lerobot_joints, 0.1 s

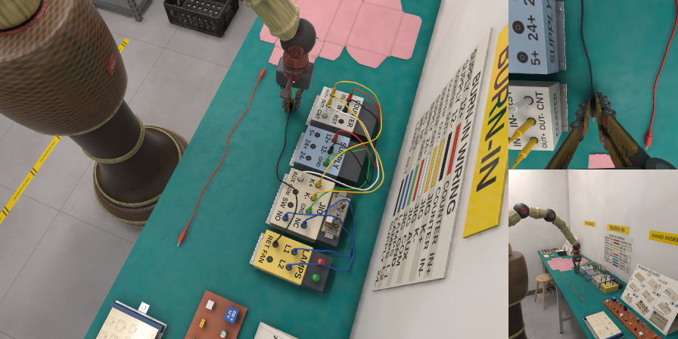R joints 1 55 34 56 3 35 -82, 722 -6 33, 1 2 -100, -98 20 0, 10. Torso joints 407. Base. Camera 711 -587 895, -8 38 -92, 99 11 -5
{"j1.pos": 1.1, "j2.pos": 55.3, "j3.pos": 33.6, "j4.pos": 55.6, "j5.pos": 2.6, "j6.pos": 34.7, "j7.pos": -81.8, "grip.pos": 7, "t1.pos": 406.7, "forward.pos": 0.0, "left.pos": 0.0, "turn_left.pos": 0.0}

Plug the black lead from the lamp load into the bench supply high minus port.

{"j1.pos": 0.7, "j2.pos": 48.3, "j3.pos": 35.4, "j4.pos": 60.3, "j5.pos": -3.1, "j6.pos": 31.7, "j7.pos": -80.1, "grip.pos": 0, "t1.pos": 406.9, "forward.pos": 0.0, "left.pos": -0.1, "turn_left.pos": 0.0}
